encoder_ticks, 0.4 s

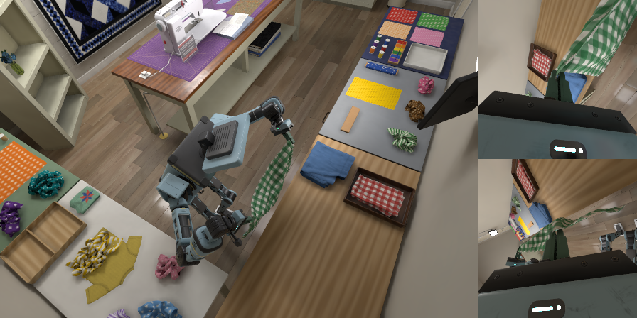R joints 115 47 -30 98 -75 101 82, 501 -240 420, 31 64 -71, -29 -64 -71, 2. L joints 132 54 -52 116 83 -101 -31, 498 255 421, 69 -14 -71, -72 -6 -69, 2. Torso joints 373. Base. Camera 764 -617 1576, -33 46 -82, 87 49 -8
3353,2586,1704,3161,1190,3203,2982,2,3548,2662,1458,3372,2992,900,1696,2,373,0,0,2048

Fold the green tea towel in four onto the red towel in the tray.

3354,2586,1704,3161,1190,3203,2983,1,3548,2662,1458,3372,2992,900,1696,0,373,0,0,2048
